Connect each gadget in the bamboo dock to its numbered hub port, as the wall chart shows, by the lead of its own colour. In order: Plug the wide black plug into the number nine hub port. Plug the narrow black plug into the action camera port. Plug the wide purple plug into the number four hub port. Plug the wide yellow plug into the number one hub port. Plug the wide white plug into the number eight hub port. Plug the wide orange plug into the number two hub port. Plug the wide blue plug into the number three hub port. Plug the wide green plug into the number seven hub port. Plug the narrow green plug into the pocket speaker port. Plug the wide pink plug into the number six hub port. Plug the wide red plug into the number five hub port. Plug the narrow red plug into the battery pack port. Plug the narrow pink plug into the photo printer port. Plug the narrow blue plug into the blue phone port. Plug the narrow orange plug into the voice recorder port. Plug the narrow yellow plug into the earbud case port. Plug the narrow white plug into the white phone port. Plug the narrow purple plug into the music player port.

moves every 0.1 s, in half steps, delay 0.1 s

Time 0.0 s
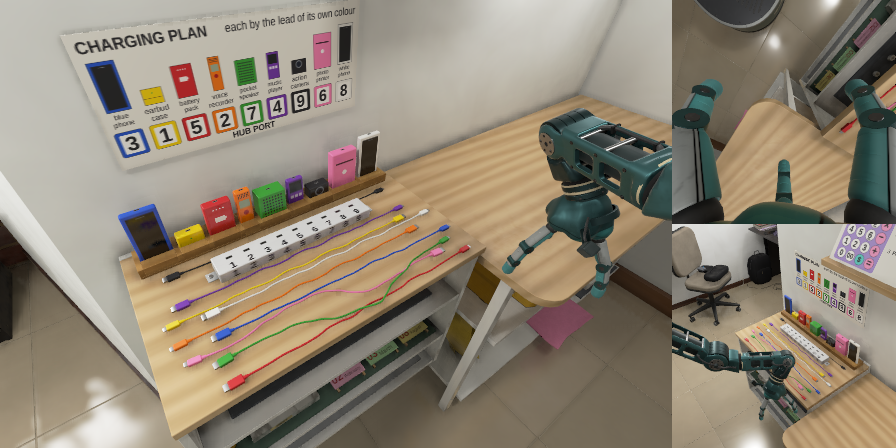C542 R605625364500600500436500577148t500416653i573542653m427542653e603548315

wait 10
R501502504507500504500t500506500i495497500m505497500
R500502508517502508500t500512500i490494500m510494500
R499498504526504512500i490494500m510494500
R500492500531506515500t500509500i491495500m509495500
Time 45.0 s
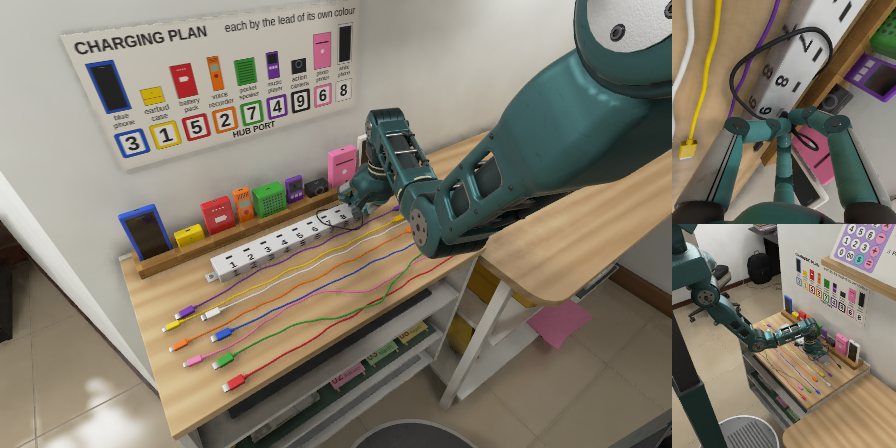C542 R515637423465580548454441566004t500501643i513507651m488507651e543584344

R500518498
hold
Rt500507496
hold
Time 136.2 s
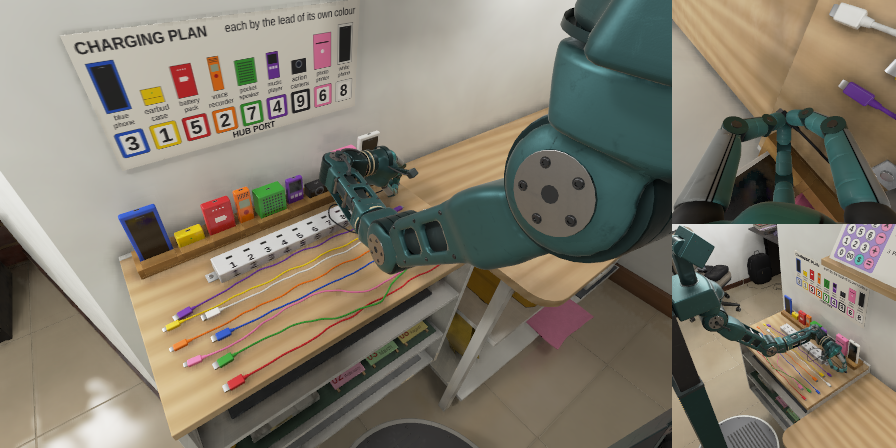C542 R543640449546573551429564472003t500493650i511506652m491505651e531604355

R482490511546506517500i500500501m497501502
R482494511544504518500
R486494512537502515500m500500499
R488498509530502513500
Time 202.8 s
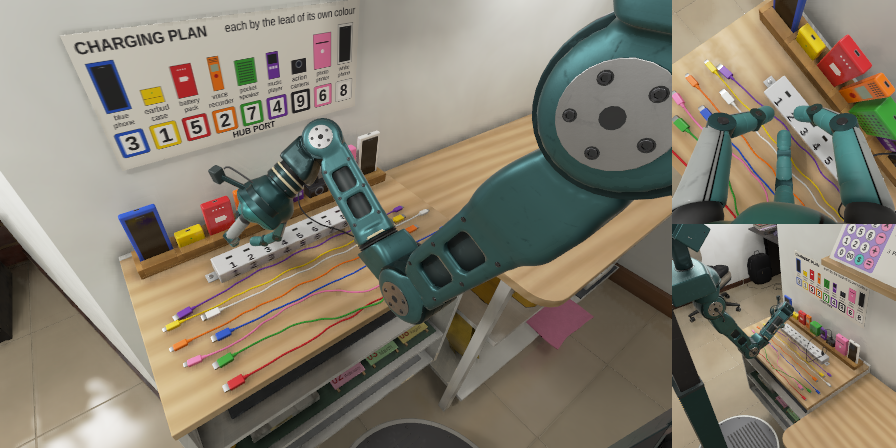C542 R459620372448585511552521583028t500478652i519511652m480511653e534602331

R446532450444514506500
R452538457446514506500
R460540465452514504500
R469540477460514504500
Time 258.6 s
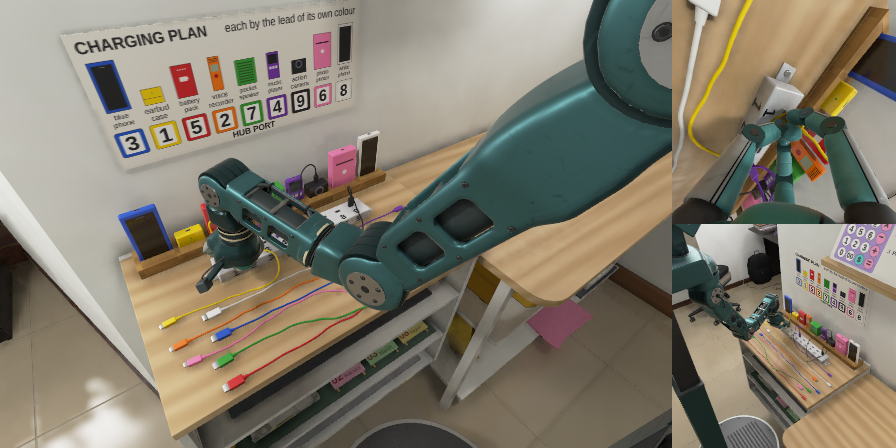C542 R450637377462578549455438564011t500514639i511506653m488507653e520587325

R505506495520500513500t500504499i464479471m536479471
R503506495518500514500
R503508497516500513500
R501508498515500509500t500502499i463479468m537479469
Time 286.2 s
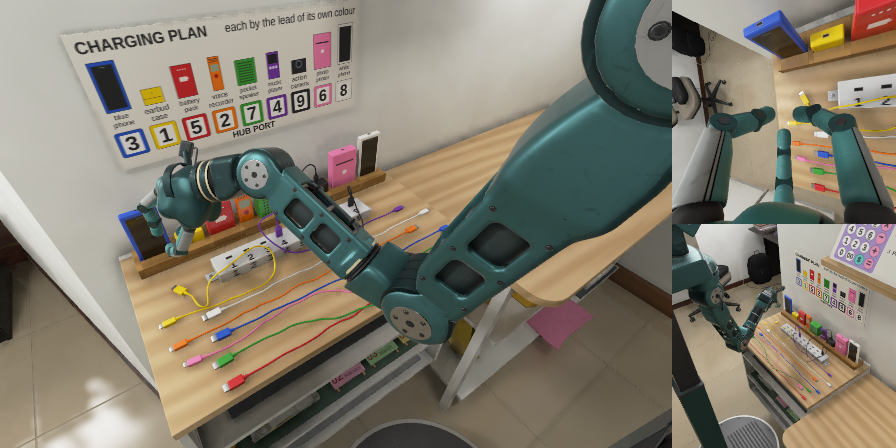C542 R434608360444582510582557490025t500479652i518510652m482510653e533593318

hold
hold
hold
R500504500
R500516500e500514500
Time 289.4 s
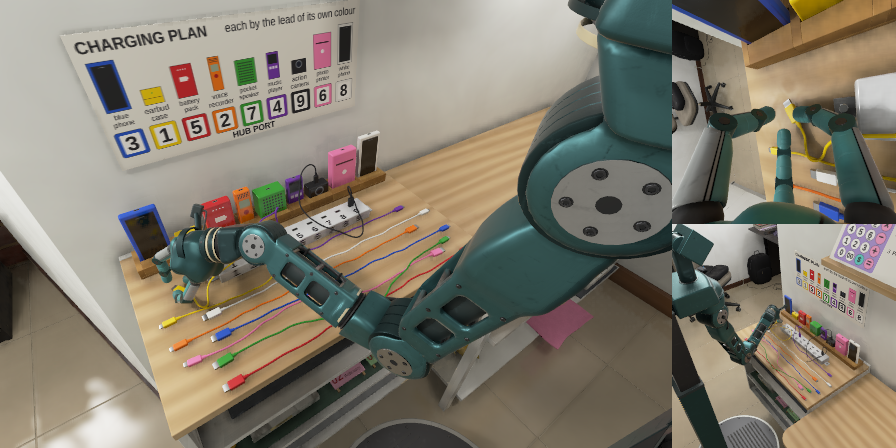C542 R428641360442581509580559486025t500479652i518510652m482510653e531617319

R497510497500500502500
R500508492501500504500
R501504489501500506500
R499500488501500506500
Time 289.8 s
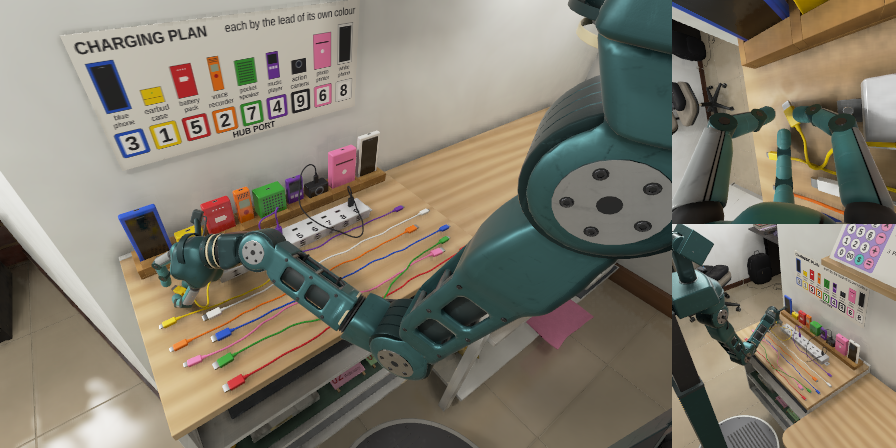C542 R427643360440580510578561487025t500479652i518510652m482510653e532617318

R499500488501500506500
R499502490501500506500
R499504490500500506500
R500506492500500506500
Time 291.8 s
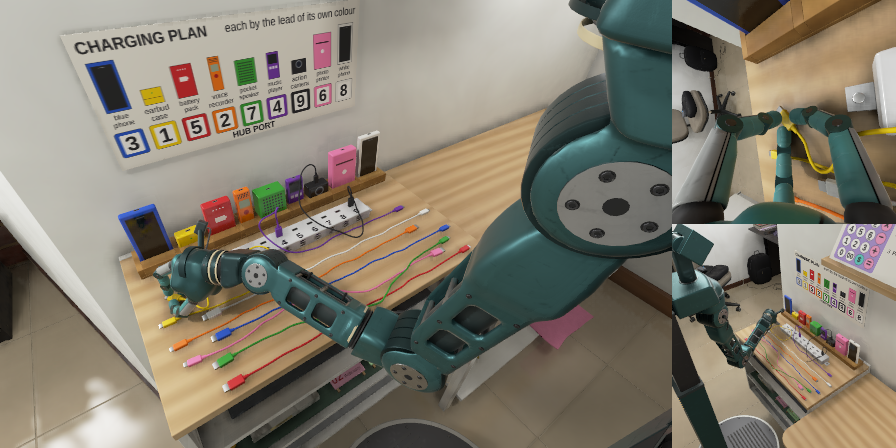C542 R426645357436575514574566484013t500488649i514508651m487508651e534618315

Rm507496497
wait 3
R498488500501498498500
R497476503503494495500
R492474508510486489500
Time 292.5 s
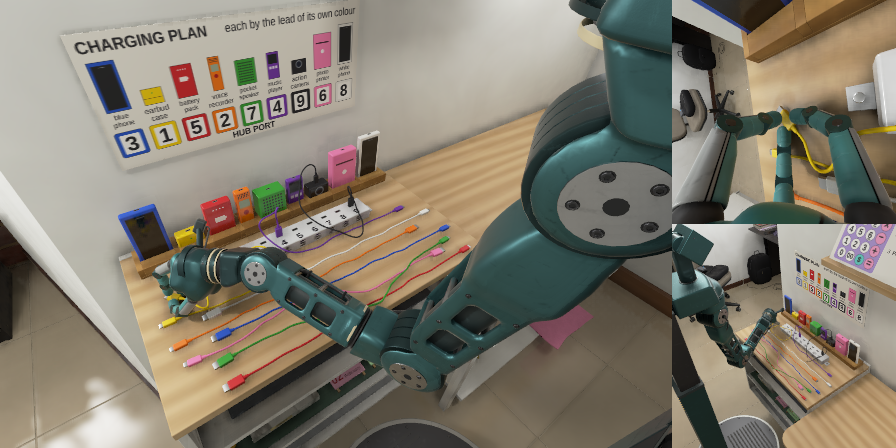C542 R426643357437576514575565485013t500488649i514508651m487508652e534618315

R491480513515478486500
R487482516519468487500
R484484519524460488500
R485488520525456492500
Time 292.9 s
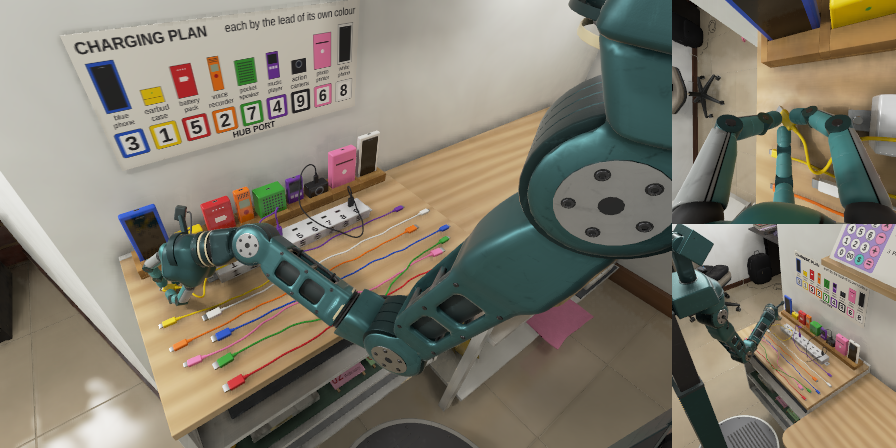C542 R424639359442580512581558508013t500488649i514508651m487508652e529616320

R485490520524456498500
R485492520524456506500
R485494520524456512500
R487498520523458519500
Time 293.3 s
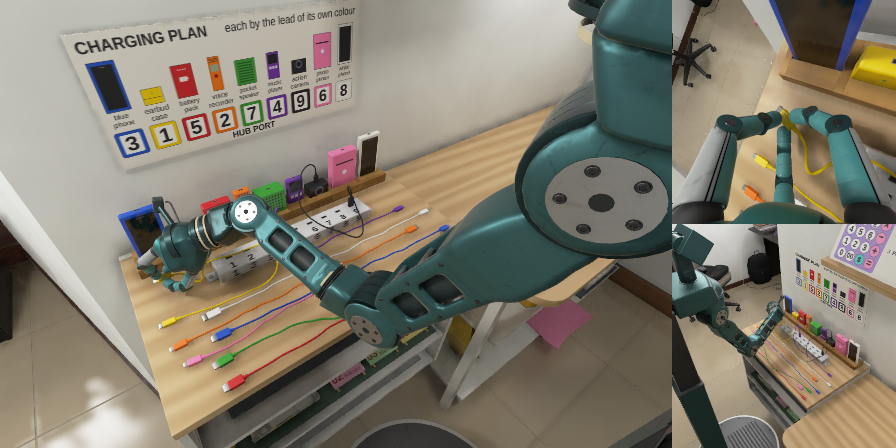C542 R420637364438578507572553545013t500488649i514508651m487508652e522612328

R487498520523462525500
R487500520522468529500
R487502520520472530500
R490504517518478529500
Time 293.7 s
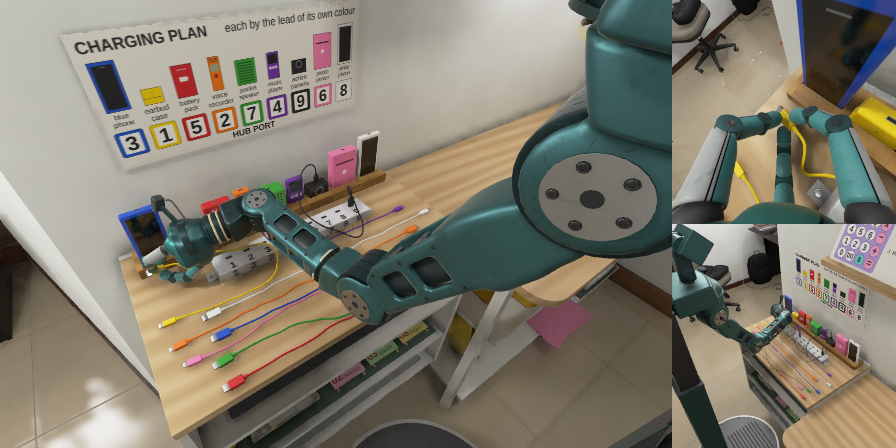C542 R417637368423564501546555570013t500488649i514508651m487508652e519608335

R491504515513484526500
R495504512509490518500
R496504507505492511500
R496508507501496506500
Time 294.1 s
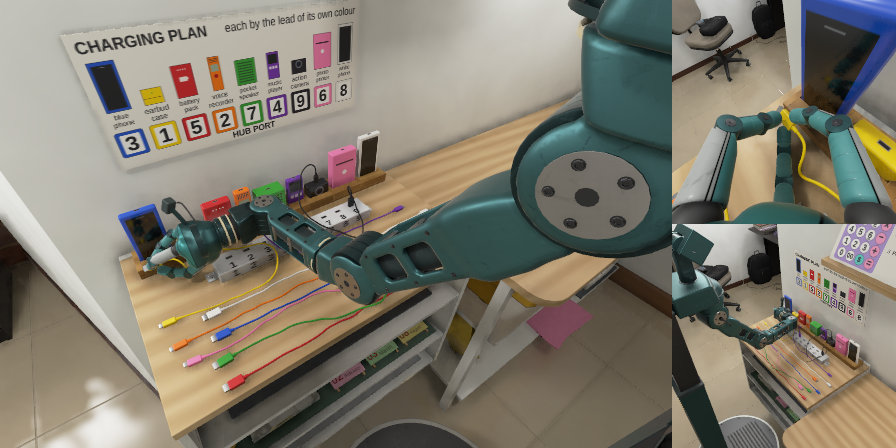C542 R415637370414550497528554579013t500488649i514508651m487508652e516604341

R494508508
R496508507
R495508505
R497508505
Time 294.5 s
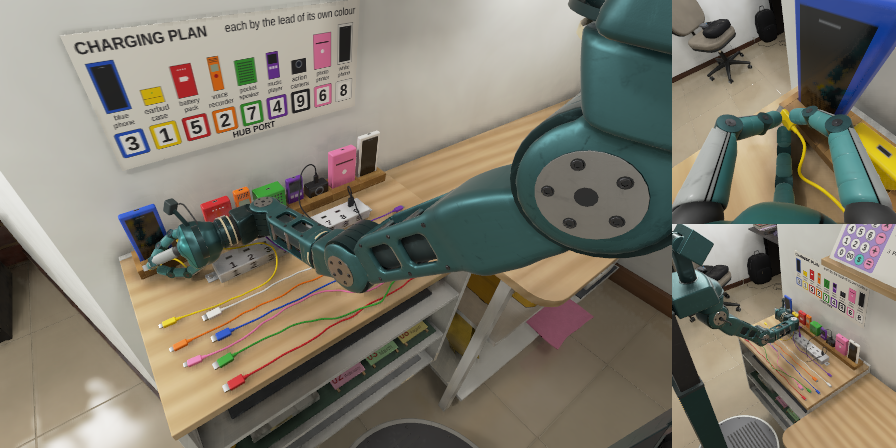C542 R414639372413549496526555579013t500488649i514508651m487508652e514601344

R497508505
R498506507
R497504505
hold
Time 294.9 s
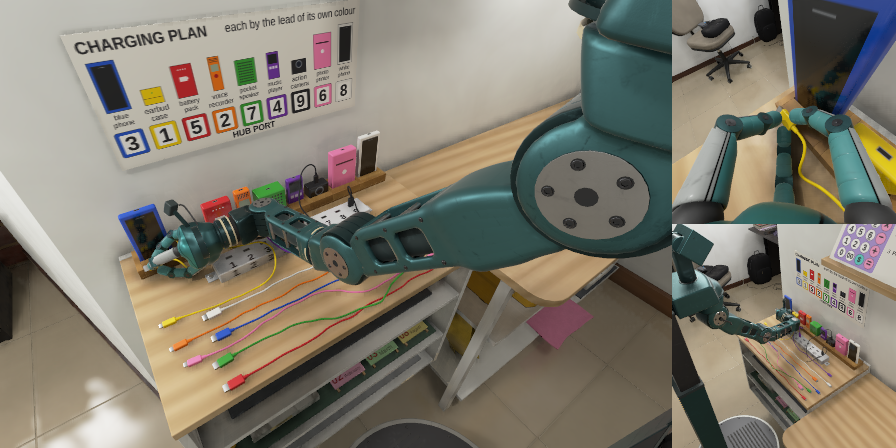C542 R413640373413549496527555579013t500488649i514508651m487508652e512599346

hold
hold
R499504502t500499501i495497498m506496497
R499504502t500498501i496498498m505497498
R497504503i497498499m504498498
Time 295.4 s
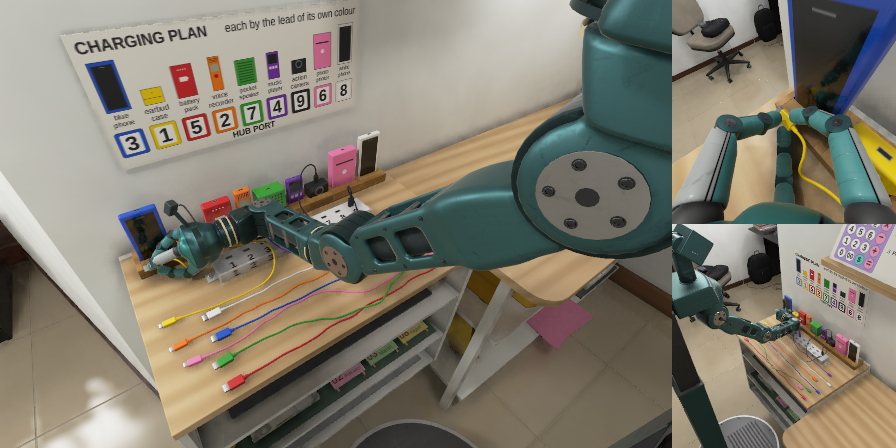C542 R413641373413549496527555579013t500488650i514508651m487508652e512598346

Rt500498501i498499499m503498499
R497506503
Rt500498501m502499499
Ri498499499
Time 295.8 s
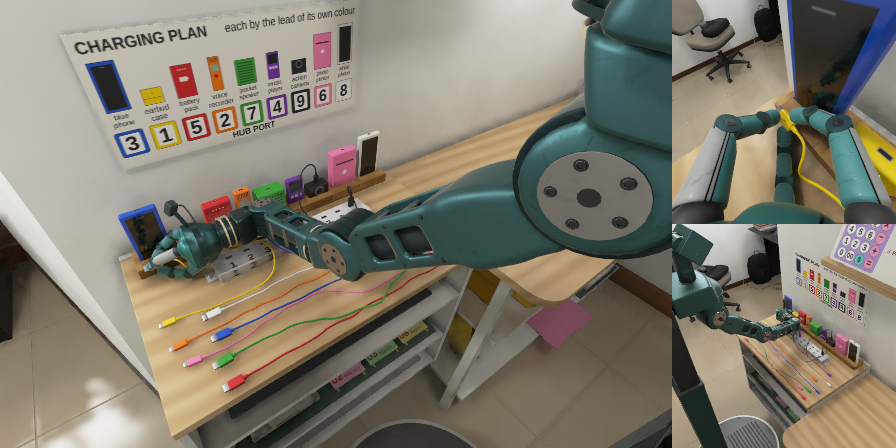C542 R413641373413549496527555579015t500486651i515509651m487508652e511598347

R499502502m502499499
Ri499499500
hold
hold
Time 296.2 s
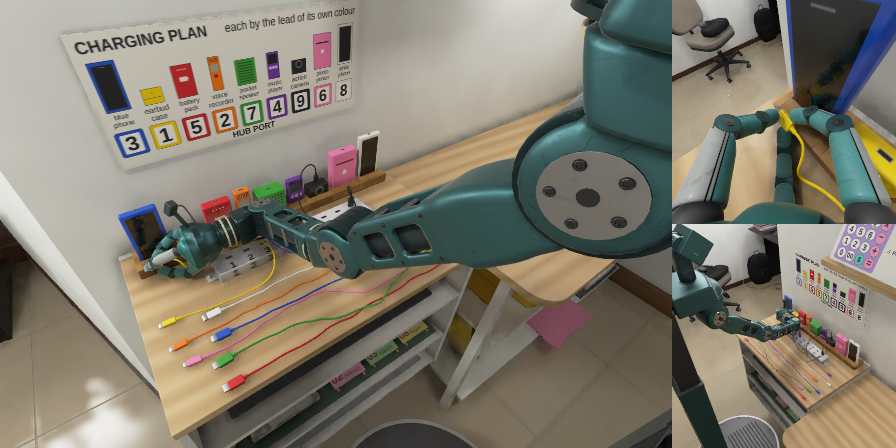C542 R413641373413549496527555579016t500485651i515509651m486508652e511597347

hold
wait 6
Rt500503499i494496497m506496497
Rt500512494i483490490m517490490
Rt500520488i473484481m527484480
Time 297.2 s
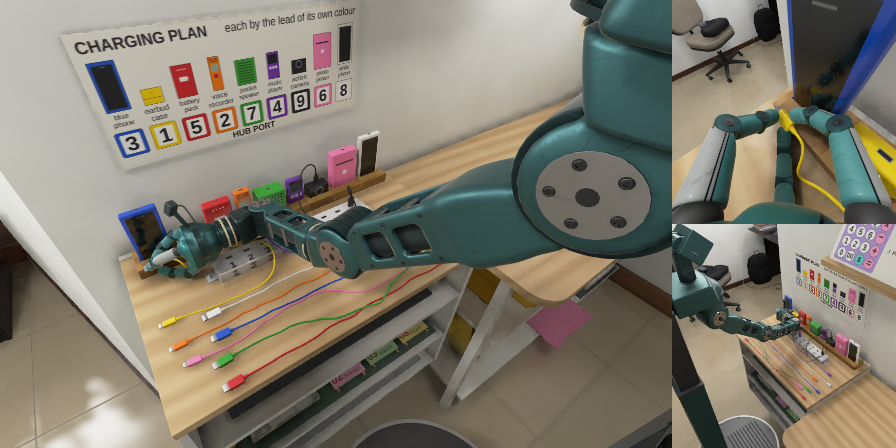C542 R413641373413549496527555579015t500485651i515509652m486508652e511597347

Rt500520487i470483477m530482476
R500500500t500512492i470483476
Rt500509495i470483476m530483475
Rt500507496i469483476m531483475
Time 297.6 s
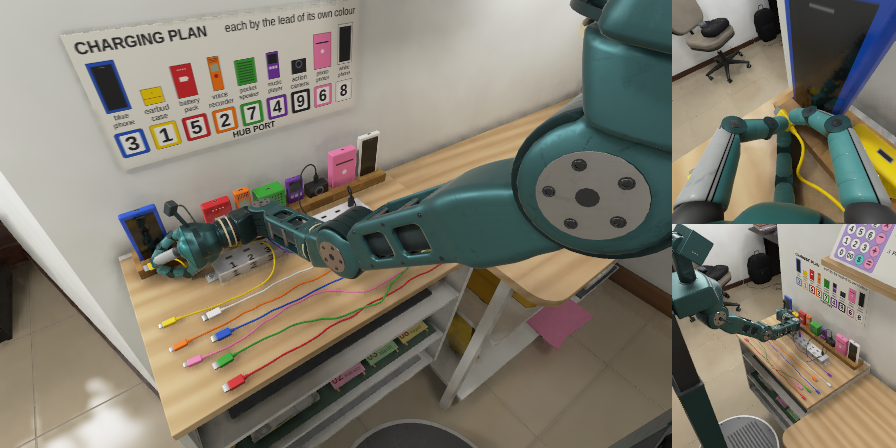C542 R413641373413549496527555579005t500497644i514508651m488507651e511597347

Rm531483475
Ri469483475m531483475
R500500500i469483475m531483475
R501496498i469483475m531484474
R503494495t500506497i468484475m531484475
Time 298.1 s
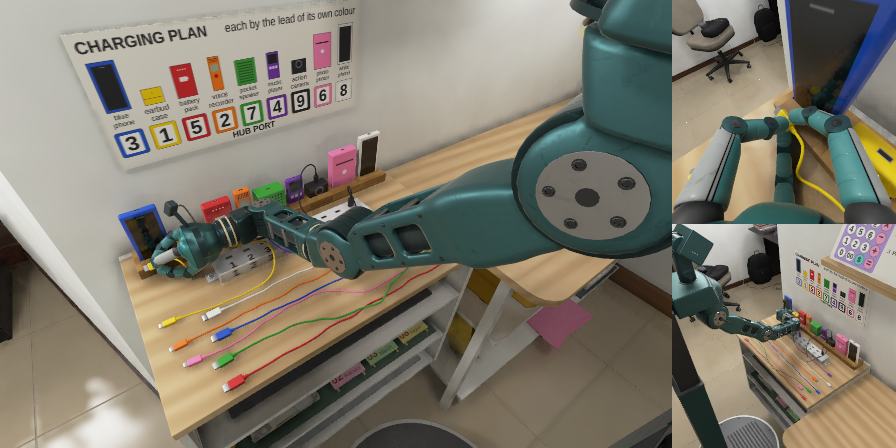C542 R413641373413549496527555579005t500497645i513508651m488507651e511597347

R504492493i468484475m532484475
R504492493i468484475m532484475
R503494495i468484475m532484475
R501496498i468484475m532484474
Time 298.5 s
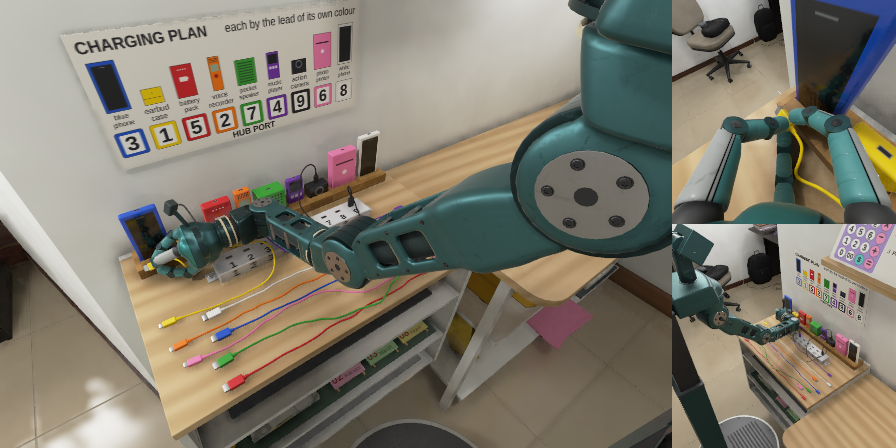C542 R414640372413549496527555579005t500498645i513508651m488507651e513600344

Ri468484474m532485474
Rt500505497i467485474m532485474
Ri467485474m533485474
Ri467485474m533485474
Ri467485474m533485474
Rt500505498i467485474m533486474
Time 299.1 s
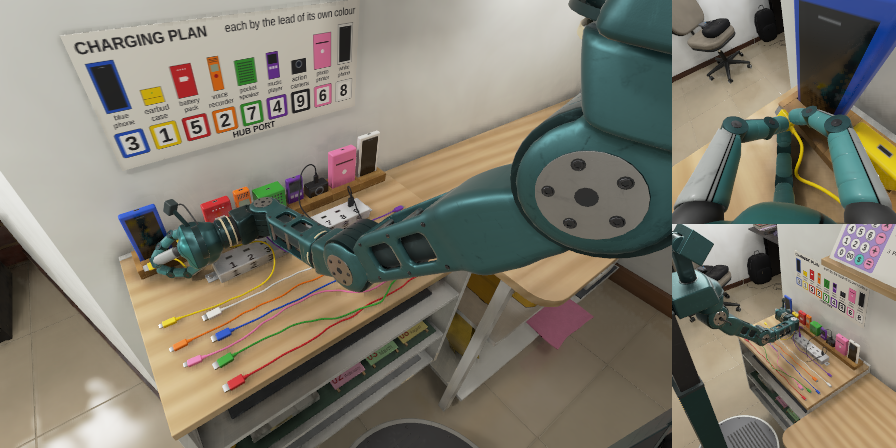C542 R414639372413549496527555579005t500498645i513508651m488507651e514601344

Ri467486474m533486474
R504496499t500504498i466486474m533486473
R512490499i466486474m534486473
R525486500i466486473m534486473
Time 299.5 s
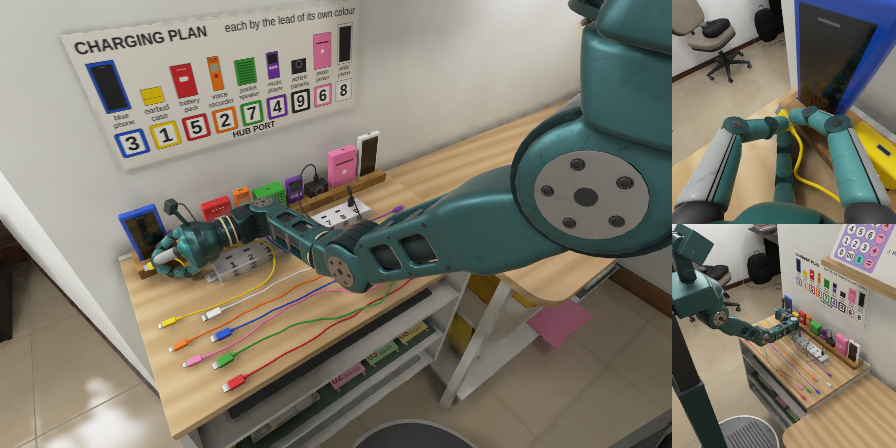C542 R415639372413549496527555579005t500498645i513508651m488507651e514601344

R541482508i466486473m534486473
R553482515t500503498i466486473m534486473
R555486521i466486473m534486473
R551490520t500503499i466486473m534486473
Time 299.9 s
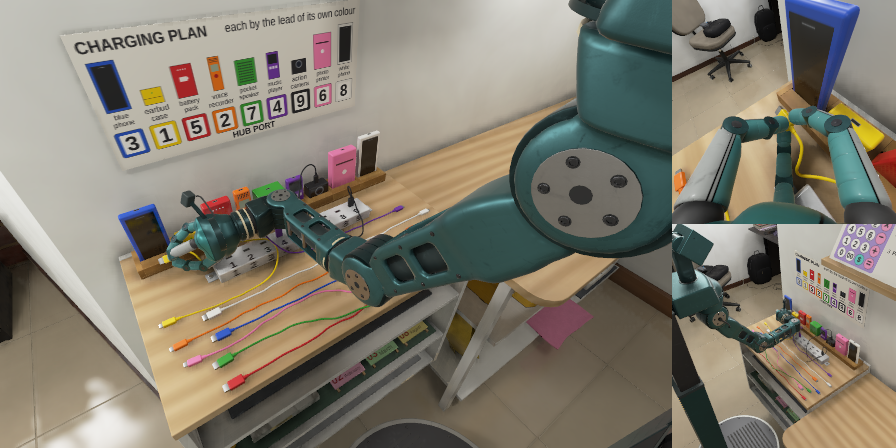C542 R424635374413549496527554579005t500497645i513508651m488507651e521606341

R537492517i466486473m534487473
R525496510t500502499i466486473m534487473
R512498505i466486473m534487473
Rt500512493i469482477m531482476
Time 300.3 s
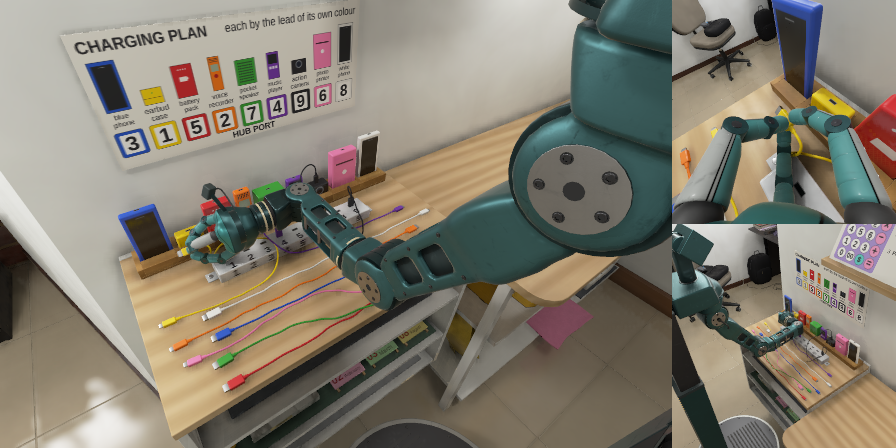C542 R432634377413549496527555579005t500497646i513508651m488507651e526608341

hold
Rt500511493
R500498500t500511492i468482475
R500488500e500490500
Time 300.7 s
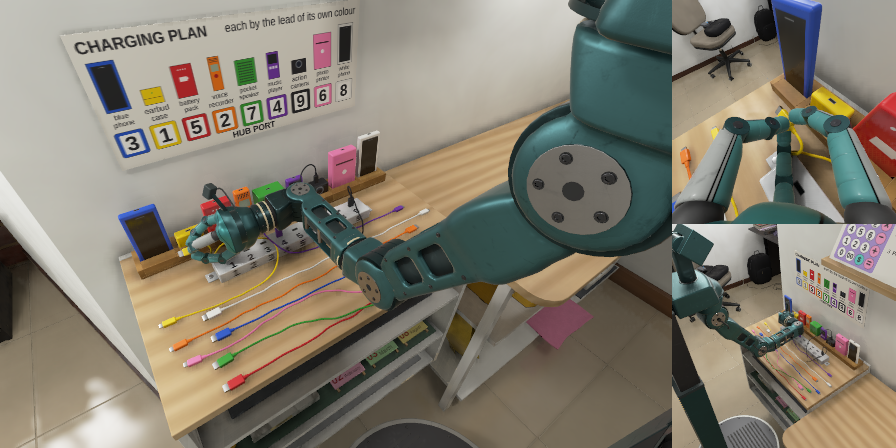C542 R432634377413549496527555579004t500498645i513508651m488507651e526608341

R500474500e500474500
R500460500t500511493m532482475e500462500
R500448500e500458500
R500450500e500458500
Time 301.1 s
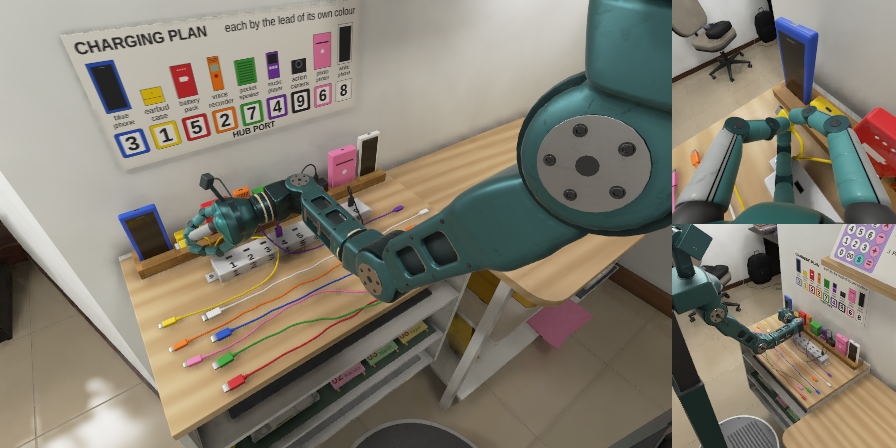C542 R432627377413549496527555579004t500499645i513508651m488507652e526604341

R500456500e500458500
R500458500e500458500
R500458500e500458500
R500460500e500458500
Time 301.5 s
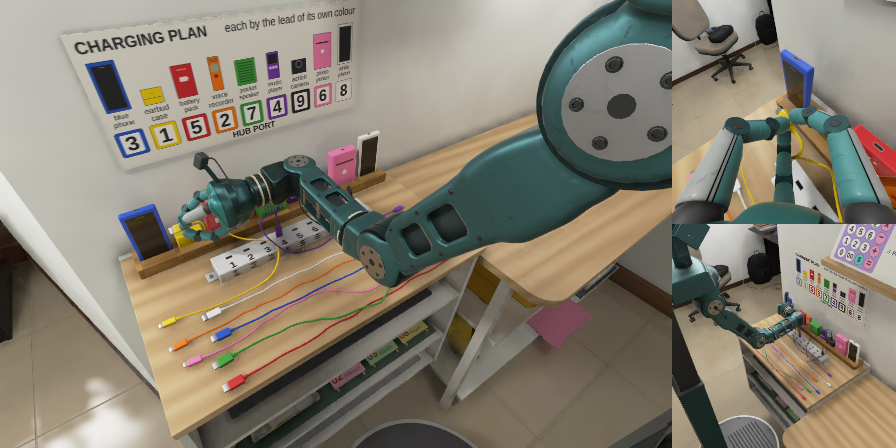C542 R432617377413549496527555579004t500499645i513508651m488507652e526594341

R500460500e500458500
R500466500e500458500
R500480500e500468500
hold
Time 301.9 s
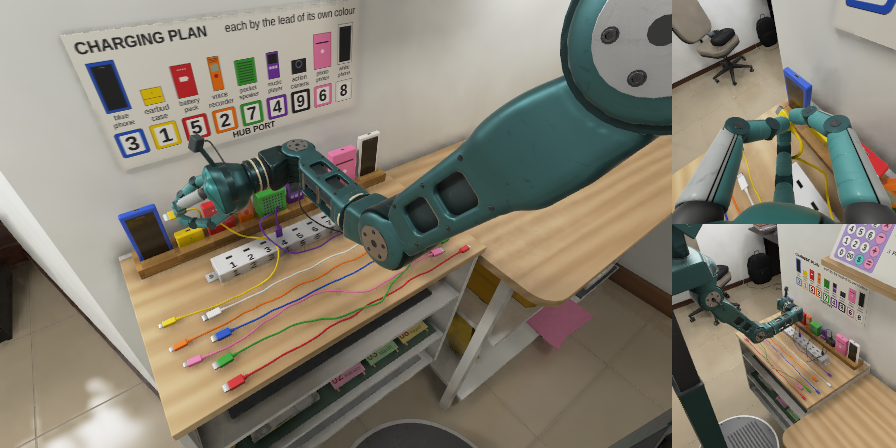C542 R432609377413549496527555579004t500499645i513508651m488507652e526585341

R500500500
hold
hold
hold
R511488501507496496500
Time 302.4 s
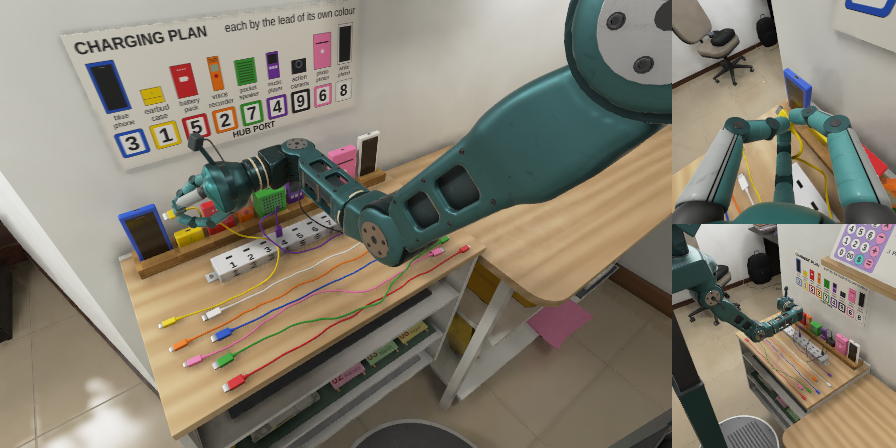C542 R432609377413549496527555579004t500499645i513508651m488507652e526583341

R524478504515494492500
R534474504522490488500
R541476498529488484500
R543482491538486480500
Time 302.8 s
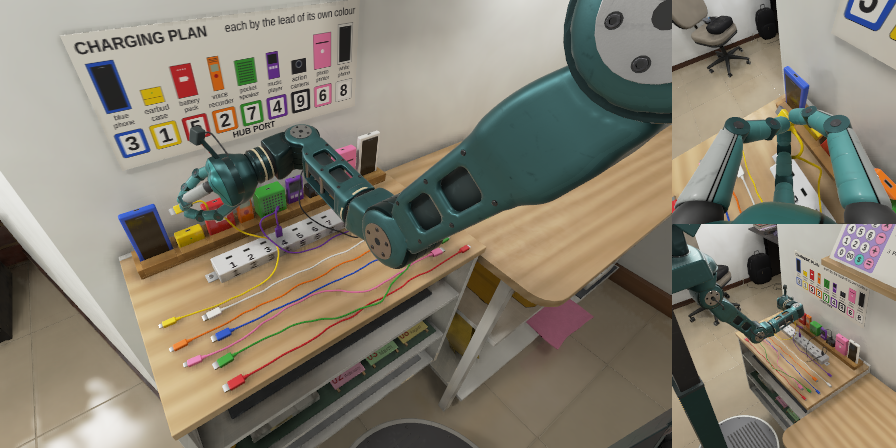C542 R436605378416554497526545586004t500499645i513508651m488507652e528584341

R546488484544484478500
R543498481547482475500
R536508478547484475500
R529514476547486475500
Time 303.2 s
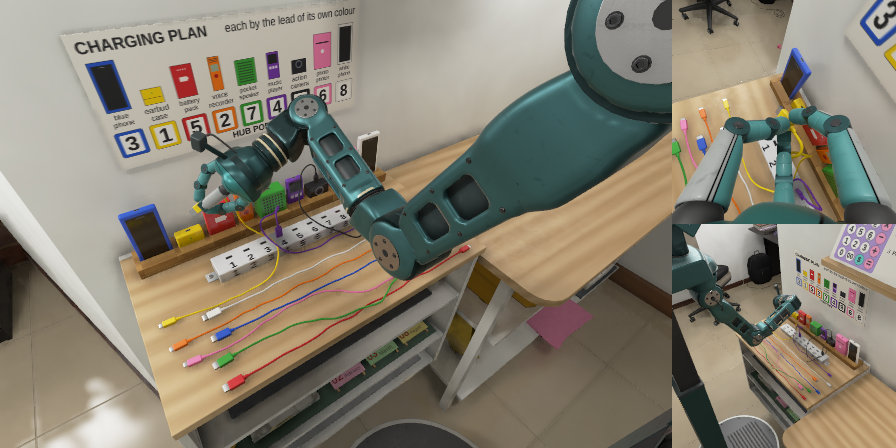C542 R446603375425566507520511597004t500499645i513508651m488507652e530587337

R525520477547486475500
R522528480548486477500
R515532486547486475500
R508536492547484474500
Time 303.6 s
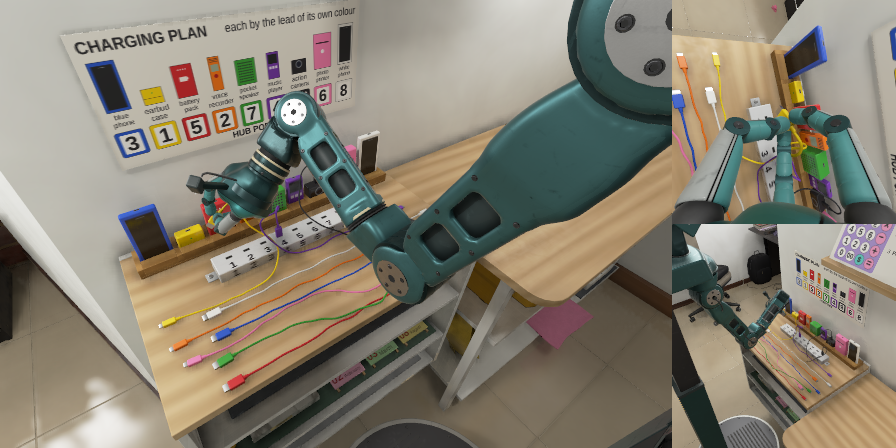C542 R452608371436572526508473596004t500499645i513508651m488507652e531590329

R502542500544482470500
R496548507539480467500
R489552515534478462500
R483552523526480463500
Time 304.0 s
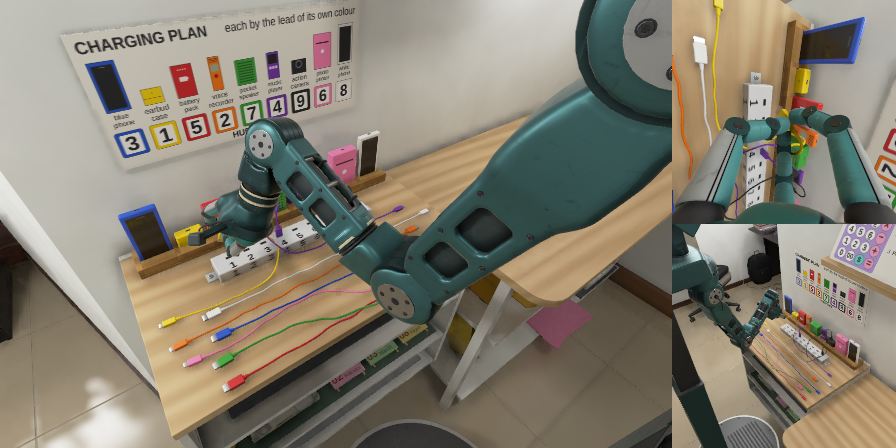C542 R453617371447574542486444581004t500499645i513508651m488507652e529591324

R482550525518482464500
R483542523509486469500
R488534518504490476500
R493522512502494483500
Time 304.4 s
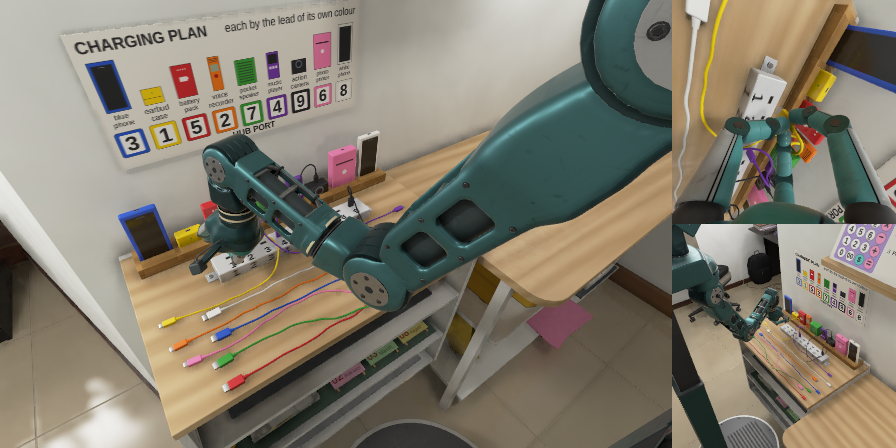C542 R450629377463580546458441569004t500499645i513508651m488507652e517585328

R498512507502496491500
R499504502
R500502500500500498500
hold
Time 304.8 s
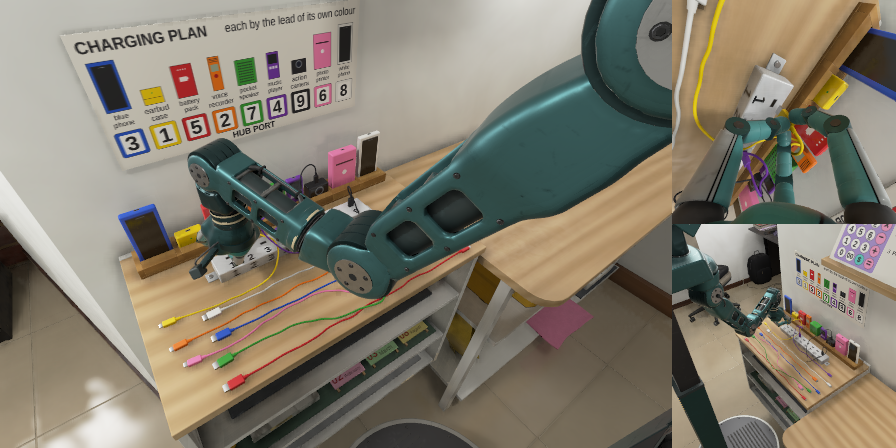C542 R449632378466582546452443567004t500499645i513508651m488507652e516584328

hold
hold
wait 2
R502504500
R502508500500500498500
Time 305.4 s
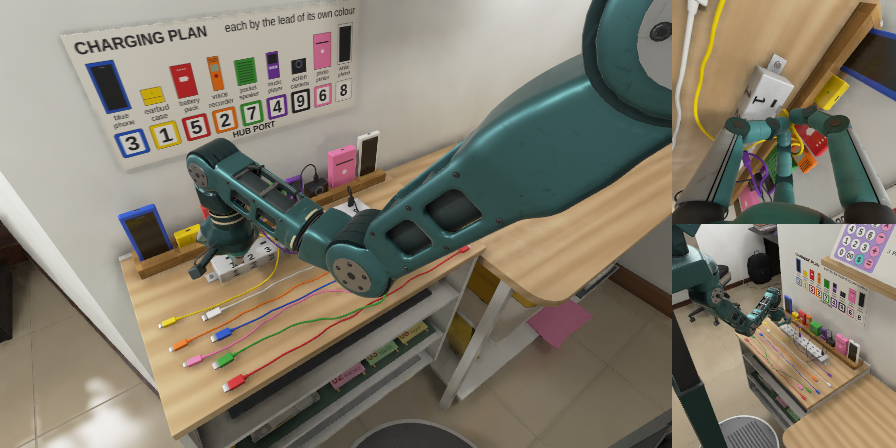C542 R449632378467582546452443567004t500499645i513508651m488507652e515584329

R502510500
R500510500
R500508500
R500506500
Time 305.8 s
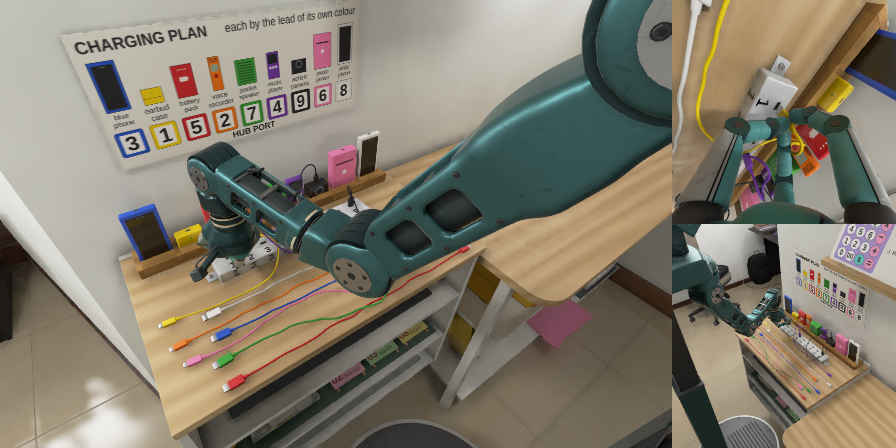C542 R449634378468583546452444567004t500499645i513508651m488507652e515584329

R500506500
R500508500
R500506500
R500504500
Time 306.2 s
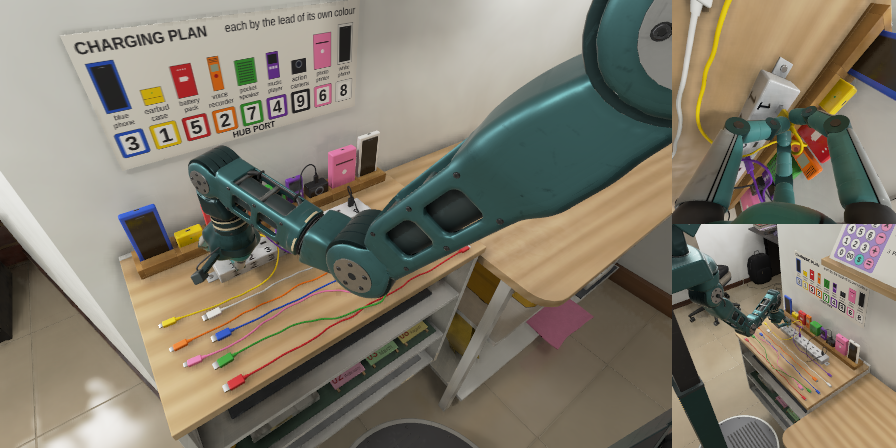C542 R449635378468583546452444567004t500499645i513508651m488507652e515584329

hold
Rm532481474
hold
hold
R501508498
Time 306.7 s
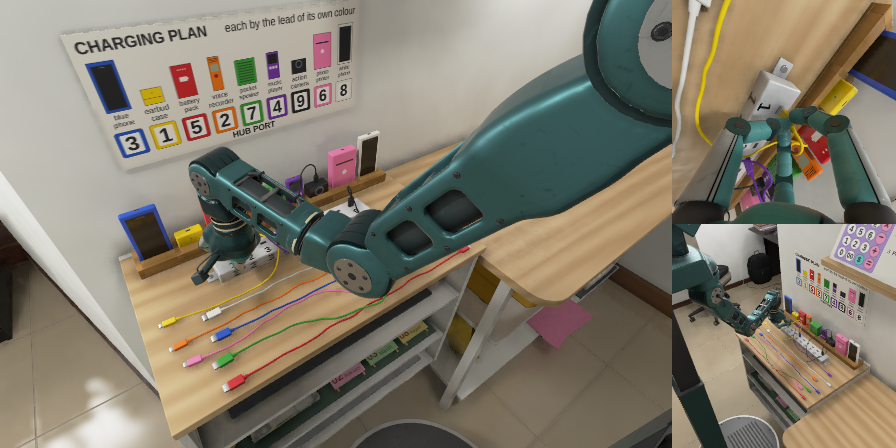C542 R449635378467583546452444567003t500500645i513508651m488507652e515584329

R501514498
R501516498
R501518498
R500518498
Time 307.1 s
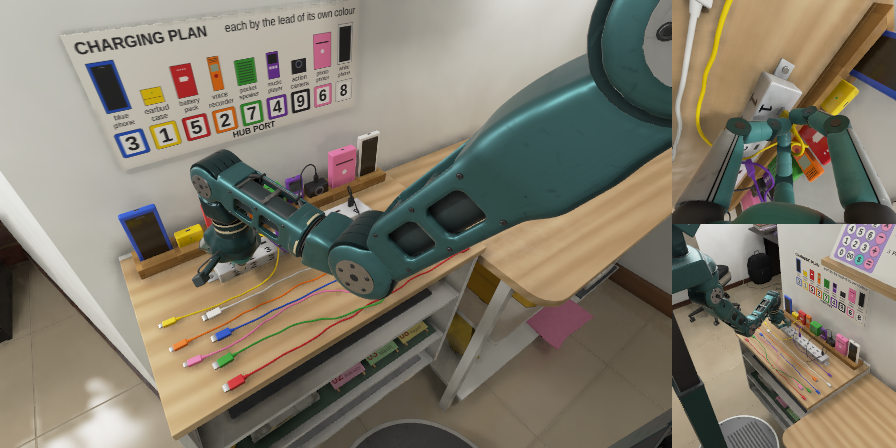C542 R449636378467582547452443567004t500501644i513508651m488507652e516584328

R500516498
hold
Rt500507495
hold
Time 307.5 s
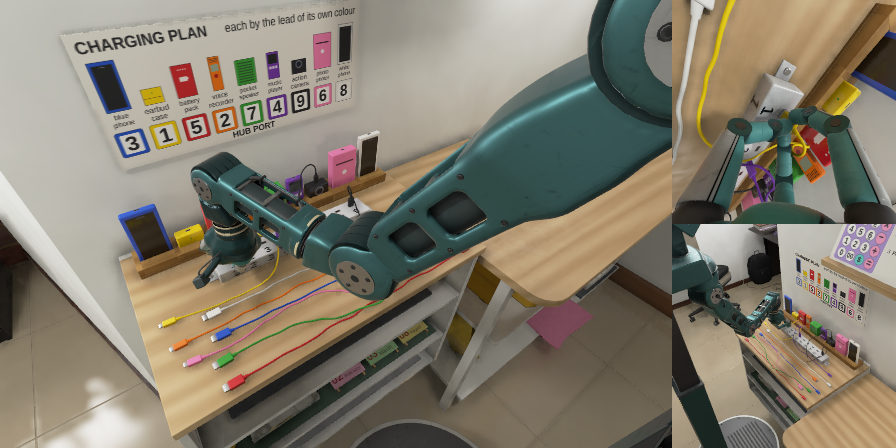C542 R449637378467582547452443567005t500502643i513508651m488507652e516584328

hold
R502514500
hold
R501514498
Rt500506496
R499514496i468482475
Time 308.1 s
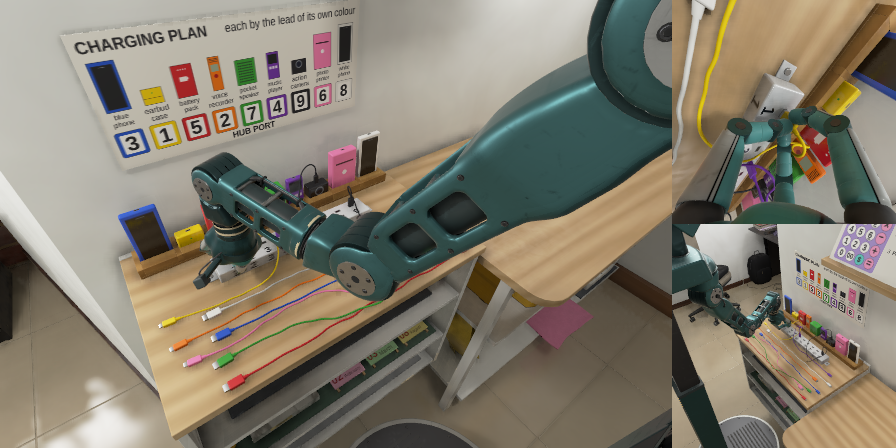C542 R450637378467582547452443567005t500503643i513508651m488507652e516584328

hold
hold
R498512499
R496512501i468482475
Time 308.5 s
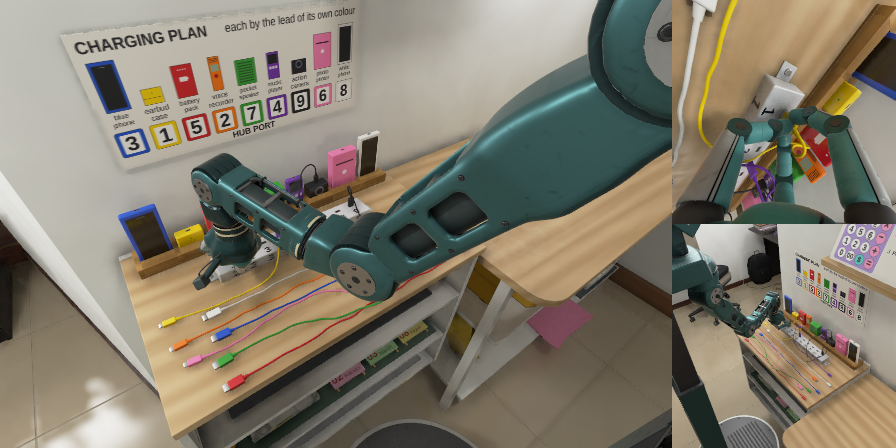C542 R450637377467582547453443567005t500503643i513508651m488507652e516584328

hold
R499512502i468482475
R500514502i468482475
R502514501
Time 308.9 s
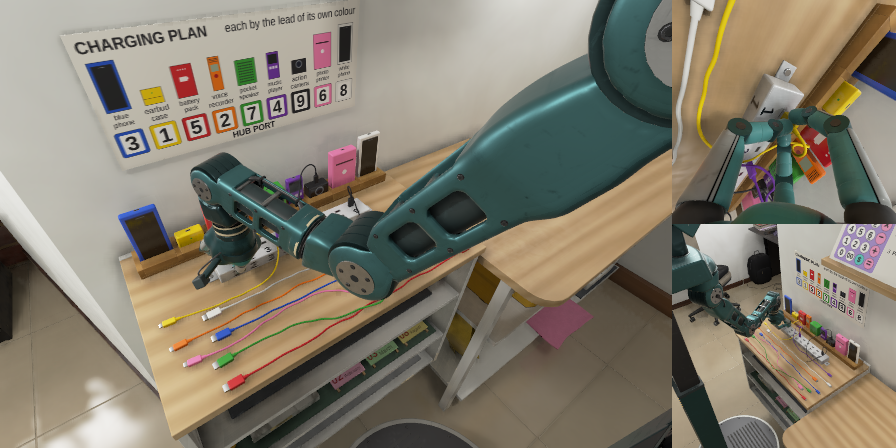C542 R449637378467582547452443567005t500503643i513508651m488507652e516584328

hold
R504514499
hold
Ri467482475m533482473
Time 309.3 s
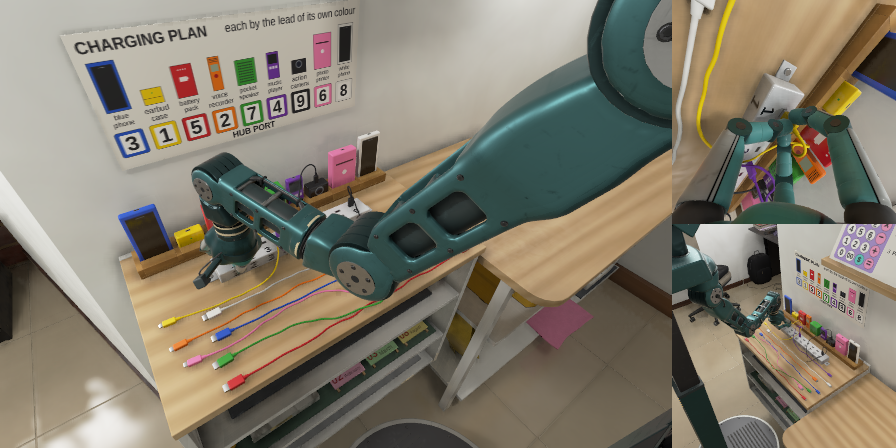C542 R450637378467582547452443567005t500503643i513508651m488507652e516584328

Ri467482475m533482473
Ri467482475m533482473
Ri467482475m533482474
R501514498t500505497i467482475m533482474
R501514496i467483475m533482474
R501516496i467483475m533482474
